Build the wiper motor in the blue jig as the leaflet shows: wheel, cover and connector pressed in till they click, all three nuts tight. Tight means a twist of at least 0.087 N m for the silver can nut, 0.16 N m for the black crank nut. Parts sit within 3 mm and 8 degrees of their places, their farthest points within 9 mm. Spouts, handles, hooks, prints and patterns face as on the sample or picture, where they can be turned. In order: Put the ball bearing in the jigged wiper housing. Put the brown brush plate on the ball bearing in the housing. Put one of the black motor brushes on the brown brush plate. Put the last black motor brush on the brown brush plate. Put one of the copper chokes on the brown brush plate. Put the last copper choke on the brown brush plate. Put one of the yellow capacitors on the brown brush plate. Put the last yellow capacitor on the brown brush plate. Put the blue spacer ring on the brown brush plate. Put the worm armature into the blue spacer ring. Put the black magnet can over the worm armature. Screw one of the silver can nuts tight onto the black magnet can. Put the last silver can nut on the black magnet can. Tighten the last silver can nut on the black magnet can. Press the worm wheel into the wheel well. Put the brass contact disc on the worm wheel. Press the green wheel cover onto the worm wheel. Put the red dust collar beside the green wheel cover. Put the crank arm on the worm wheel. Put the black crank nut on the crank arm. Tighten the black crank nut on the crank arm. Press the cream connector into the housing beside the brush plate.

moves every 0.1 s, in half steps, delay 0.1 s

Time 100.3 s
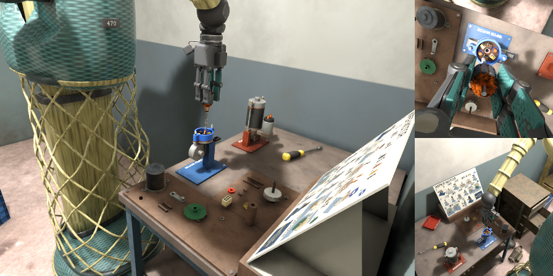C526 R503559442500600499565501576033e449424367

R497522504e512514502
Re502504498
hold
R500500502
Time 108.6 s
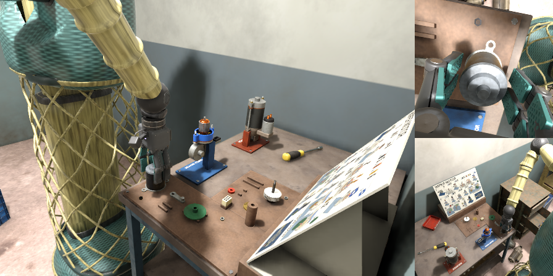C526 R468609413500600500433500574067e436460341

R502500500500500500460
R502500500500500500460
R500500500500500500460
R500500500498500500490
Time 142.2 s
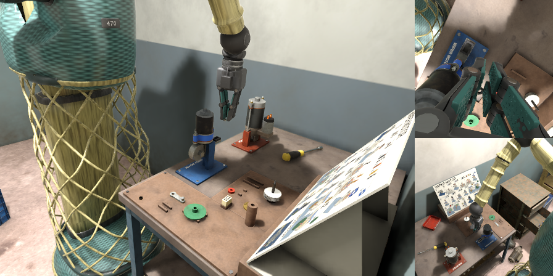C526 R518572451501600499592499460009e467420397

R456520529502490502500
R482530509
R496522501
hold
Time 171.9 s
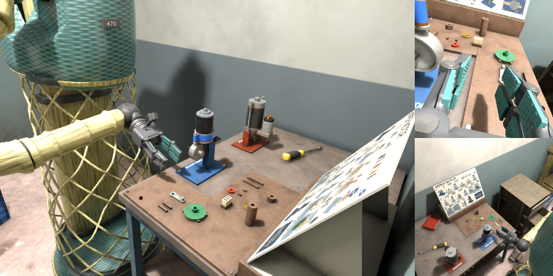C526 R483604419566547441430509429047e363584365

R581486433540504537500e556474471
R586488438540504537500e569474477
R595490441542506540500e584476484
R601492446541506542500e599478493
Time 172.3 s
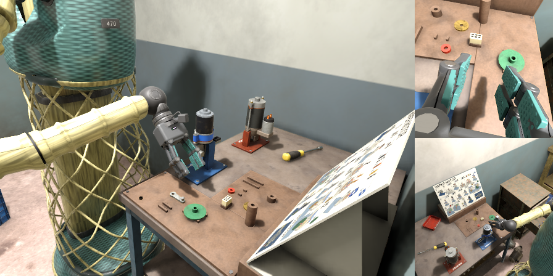C526 R500602407549575456426509434047e378578360

R608494452543506544500e617480504
R617496457545508544500e633478517
R611498469541508542500e633456505
R595500478536506537500e622432489
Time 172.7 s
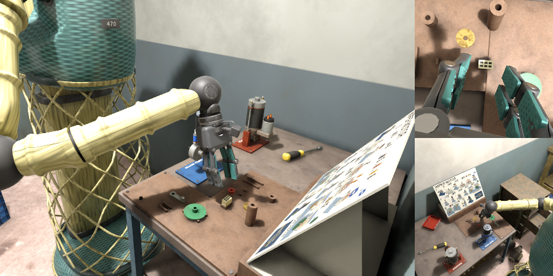C526 R524601397519596481420505440047e405572361

R578518483529504529500e600428483
R566540483524504525500e579448500
R545550487515504517500
R521546496507502507500
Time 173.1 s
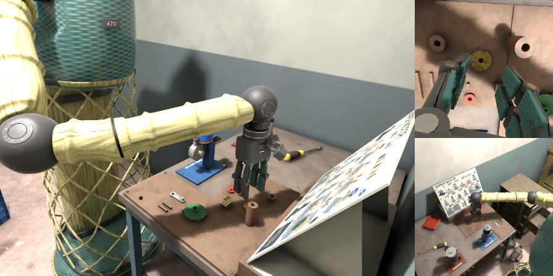C526 R538607393500600499417500444047e423561361

R502534500
R496516501
hold
hold
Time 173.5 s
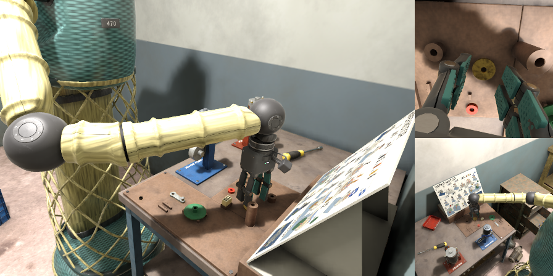C526 R539612393500600500417500444047e423562362

R500510500
R500520500
R498528500
R500530500
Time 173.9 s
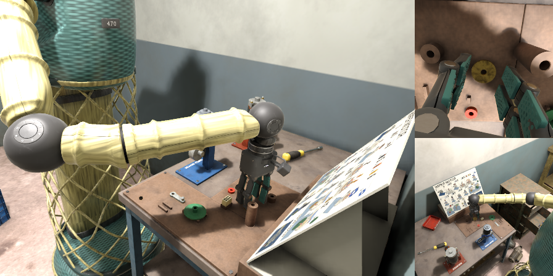C526 R539616393500600500417499444047e423563363

R500522500
R500512502
hold
hold
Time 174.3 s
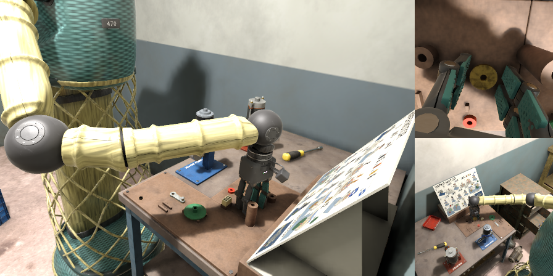C526 R539619393500600500417500444047e422564363

R500500500500500500460
R500500500500500500460
R500500500500500500460
R500500500500500500464
hold
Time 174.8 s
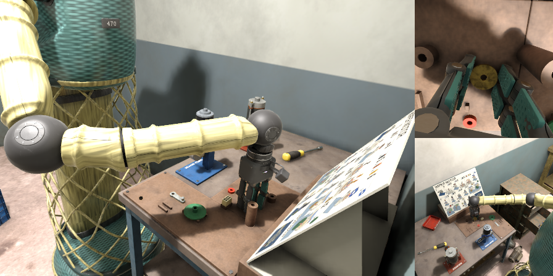C526 R539619393500600500417500444035e422564363

hold
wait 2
R500484502
R496464501498500500500e499496494
R481444505493498493500
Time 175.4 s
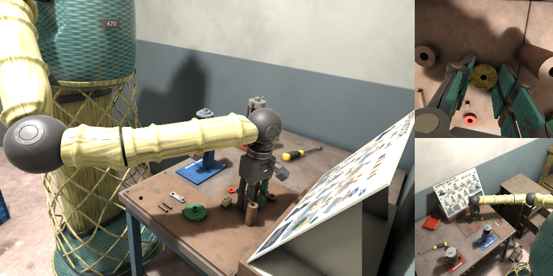C526 R538614393501600499417500444035e422563362

R459436511486498485500
R438452516478496476500
R419480520471494471500e410514466
R400498527464494463500e387522470
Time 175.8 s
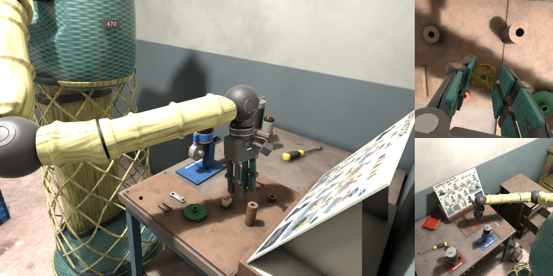C526 R524605397520596481420505440035e408564355

R384502535457492456500e377522473
R383502543455492454500e385522482
R390500550457494456500e401526497
R401500556458494460500e423528511
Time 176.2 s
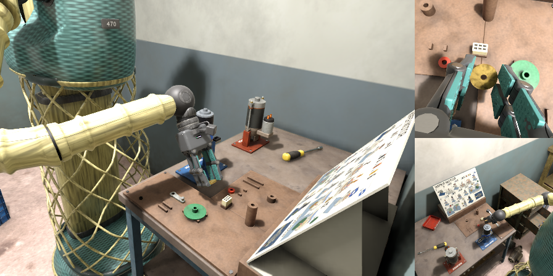C526 R502605405547577458425510434035e384569351

R408502561458494462500e438532520
R414500564458496462500
R417500571456496460500
R419500579456496460500
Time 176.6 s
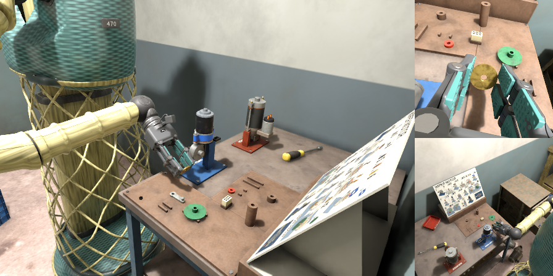C526 R484604419567545441431509429035e374575356

R434500598454496462500e504556562
R455500616454498464500e531566580
R498502619462498473500e531578601
R539502604474498483500e510582615
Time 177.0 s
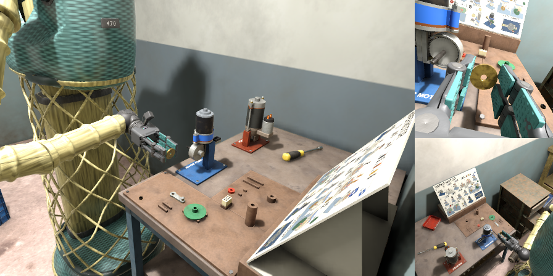C526 R475604441575507434434503425035e377589372

R553502568485500493500e491564596
R544500528492498497500e483536560
R526502504e484514524
hold
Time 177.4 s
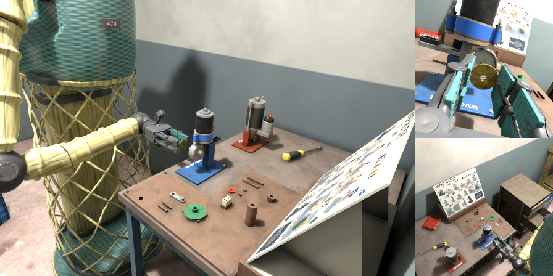C526 R484604450575500434434501425035e375598387

R502502500
hold
hold
R507500495
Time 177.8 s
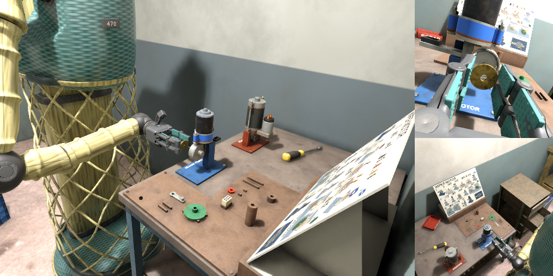C526 R484604450576500435435500424035e375598387

R512500490
R519500485
R524500480
R531500475
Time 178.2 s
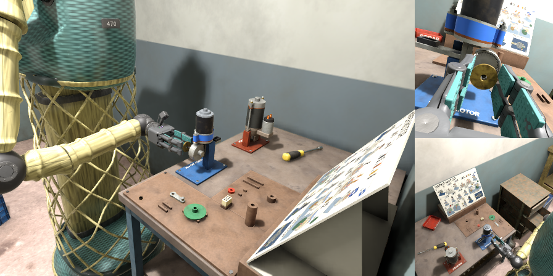C526 R487604447576500435435500424035e377597385

R538500468
R536500470
R524500478e503494492
R514500488
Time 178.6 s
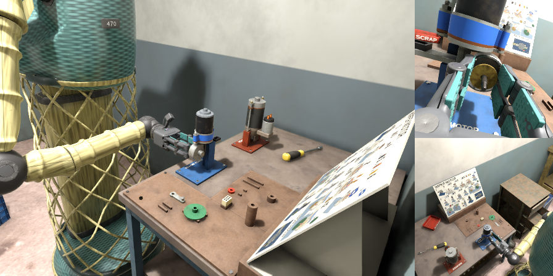C526 R493604442576500435435500424035e379595383

R507500493
hold
hold
R503500496
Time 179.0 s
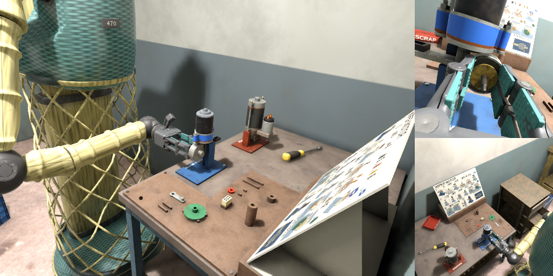C526 R493604442576500435435500424035e379595383

R500500500500500500510
R500500500500500500505
hold
hold
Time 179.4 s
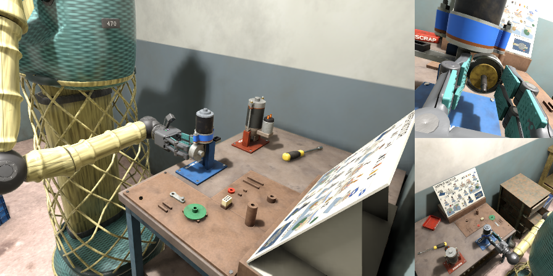C526 R493604442576500435435500424040e379595383

R500500502
R497502504
R493502505500500500476
R493500505
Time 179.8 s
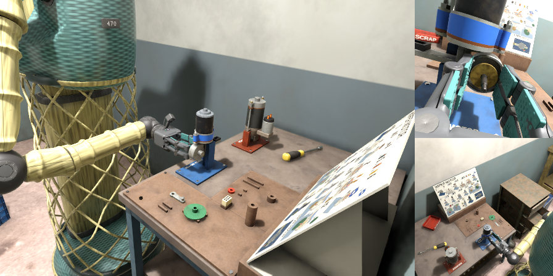C526 R492604443576500435435500424030e378596383

hold
hold
R502500500
R505500497
R509500493
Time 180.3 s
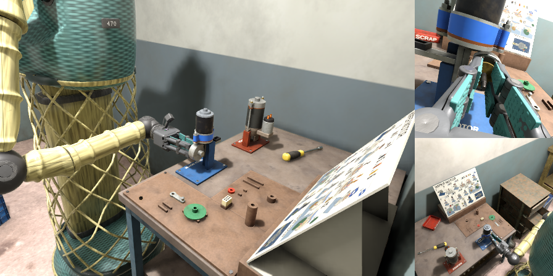C526 R492604443576500435435501424016e378596383

R510500492
R512500490
R512500490
hold
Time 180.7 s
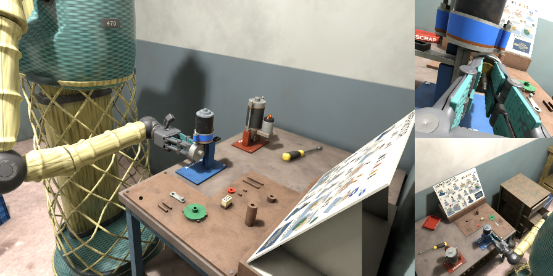C526 R493604442576500434434501424016e379595383

hold
R505500497
R498502500
R488502510
R474500522
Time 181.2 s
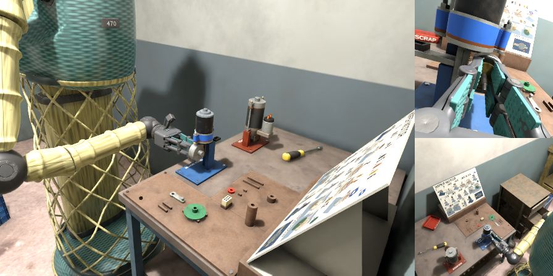C526 R493604442575500434434500425016e379595383

R451500536500500502500e473514518
R433500537501500504528e457514515
R433500486510500512500e441492478
R450500426519500522500e427468443
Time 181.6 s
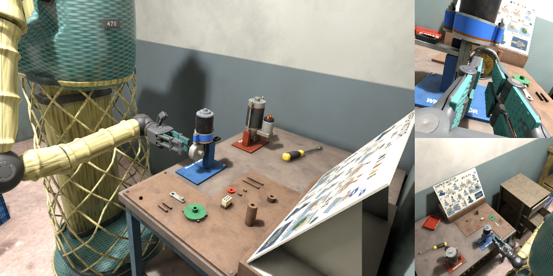C526 R481605449576503435435500424032e370597384

R484502396529500533500e430460437
R514504399536500541500e457460442
R528502409537500545500e487460445
R534500421537500545500
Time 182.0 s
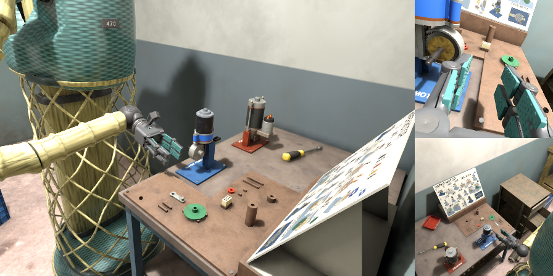C526 R479605428571536439435500424044e360588370

R533500427537502545500
R533500427537502543500
R535502429539500543500
R536502431539500545500e539464462
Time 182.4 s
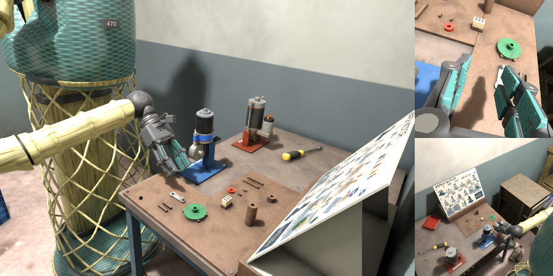C526 R486605411553571454434500425044e366579360

R536500431537500545500e544468469
R536500431537500545500e549470474
R531500438536500541500e550474478
R527500450531500534500e547470476
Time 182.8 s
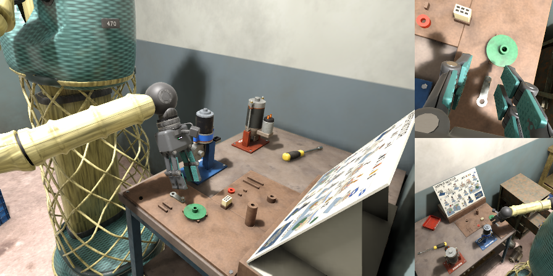C526 R494606396526594477434499424044e376573354

R522506455525500529500e544458469
R522512457523500528500e545450465
R518518465518500523500e537462474
R512522476512500514500
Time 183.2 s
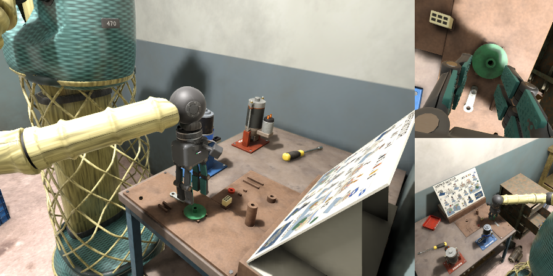C526 R499608386504600495435499424044e385564348

R504520489507500507500
R500510498
hold
hold
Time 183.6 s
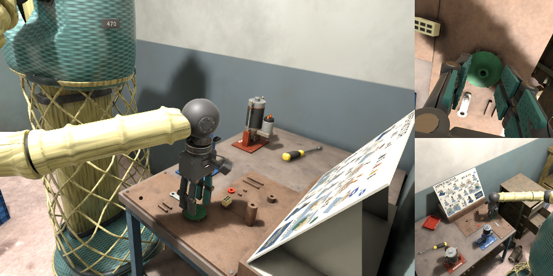C526 R500611383499600500435499424044e386564348

hold
hold
hold
R500500502
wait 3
R500512502500500500479
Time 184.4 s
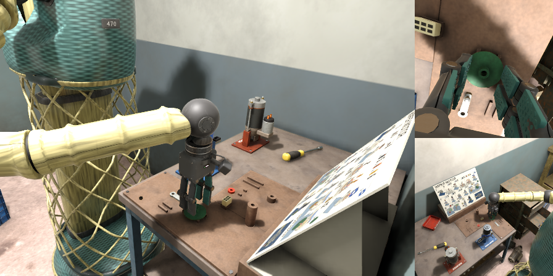C526 R500611384499600500435499424044e386564348

R500526502
R500526500
R500516500
R500506500
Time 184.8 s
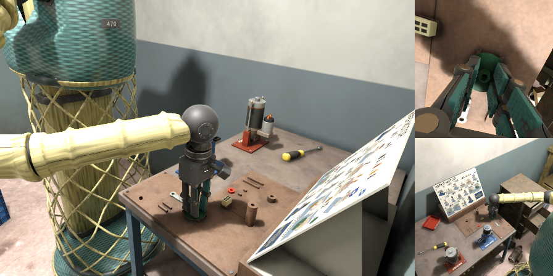C526 R500615384499600500435499424023e385565349

hold
R500502500500500498477
hold
R500500500500500500500
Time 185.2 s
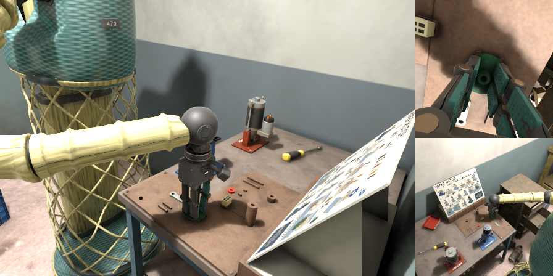C526 R500616384500600500435500424014e385565349

R502500500
hold
hold
R500482502
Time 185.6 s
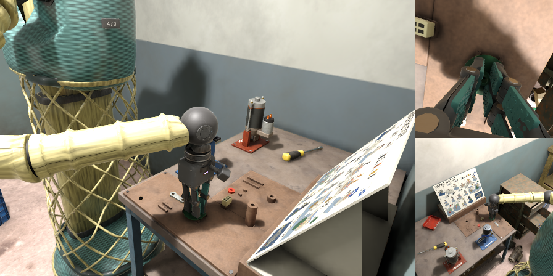C526 R500616384500600500435500424011e385565349

R499466506498500498500
R490462521490500488500e486498498
R479468541480500476500e467510502
R467482561466500464500
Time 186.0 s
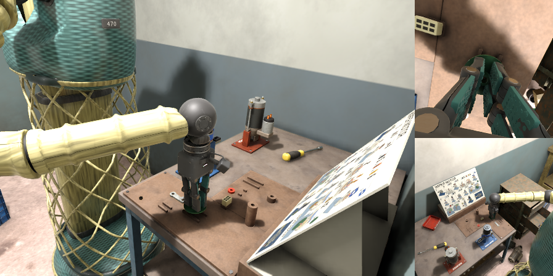C526 R499610387506600495435500424011e382565348

R460492576459500454500e451512504
R459496582460500452500
R462494577462500453500
R465496575463500455500
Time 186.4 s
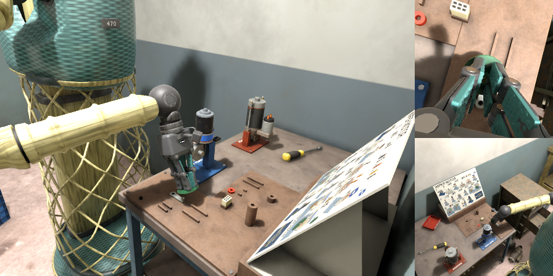C526 R490607404541584464434500425011e372569351

R465496575463500455500e474548542
R465496575461500457500e479552549
R463496575461500457500e487550551
R466496579461500455500e497548554
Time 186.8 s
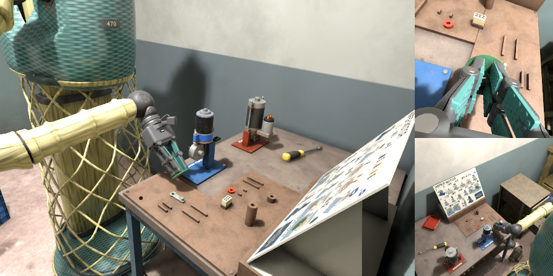C526 R483606418561559447435500424011e368579360

R469496586459500454500e508552560
R472496593459500454500e521552567
R489496600464500459500e524560581
R514498606471500467500e516570606
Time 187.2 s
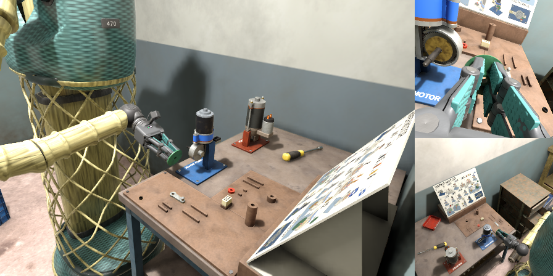C526 R477604437575519436435500424011e371591374

R531500580479500478500e512558593
R536502539490500490500e516528549
R529502507496500497500
R515500496
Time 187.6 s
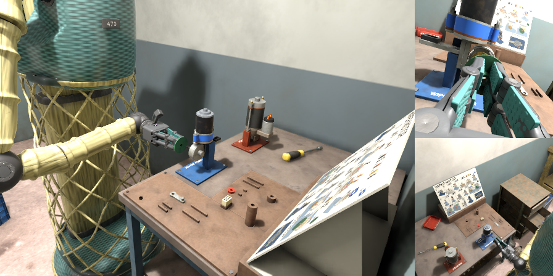C526 R483604451575500434434500425011e375599387

hold
hold
R502502500
R507502495
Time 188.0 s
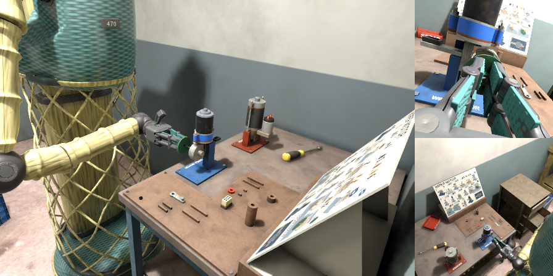C526 R484604450575500434434500425011e375598387

R512500490
R517498487
R521500483
R528500477
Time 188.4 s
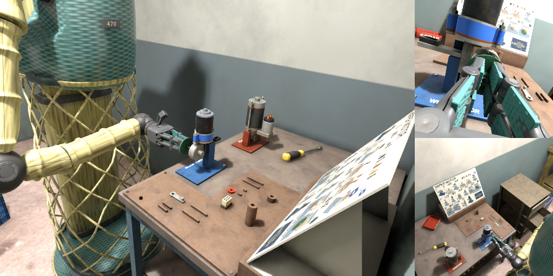C526 R486604448576500434434500424011e377597386

R533500471
R531500475500500500500
R519500485e503496494
R512500490e498498498
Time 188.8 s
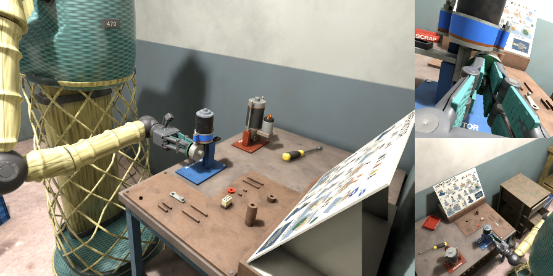C526 R492604443575500434434500425011e379596383

R512500490
hold
hold
R507500495
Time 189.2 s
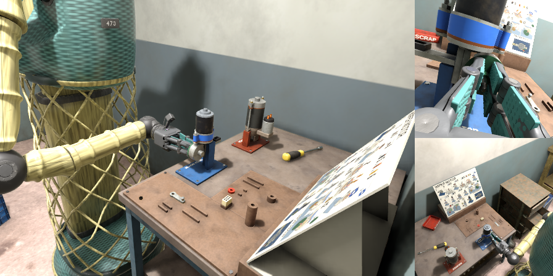C526 R493604443575500434434500425011e379596383

R504500499
R500500502
R497500504
R495500503
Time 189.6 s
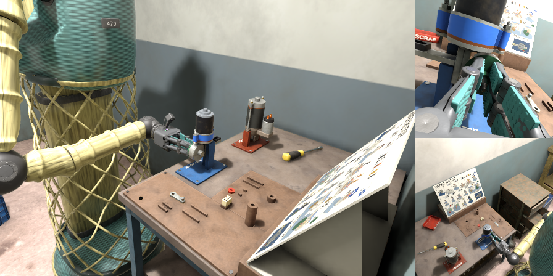C526 R493604443575500434434500425011e379596383

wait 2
R497500504
R500500502500500500510
R500500502500500500506
hold
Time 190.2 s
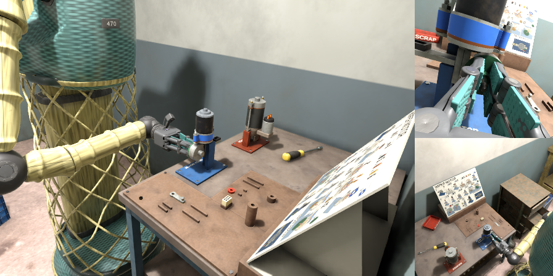C526 R492604443575500434434500425017e379596383

hold
R498500502
R488500510
R472500520
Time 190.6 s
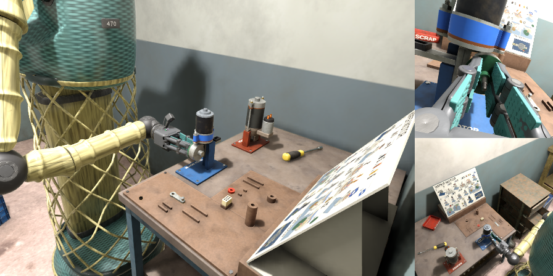C526 R491604444575500434434500425017e378596384

R446500531e469512513
R424500529502500502516e452510508
R423500478508500510500e432486472
R438502422515500517500e416462437
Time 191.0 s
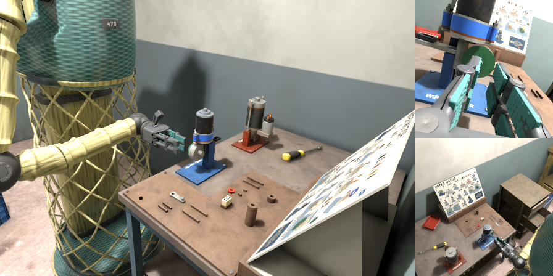C526 R476604444575507435435500424033e369596383

R478504393523500528500e423456432
R517504391534500540500e456456436
R544502408537500545500e499460445
R559502427537500545500e532466455
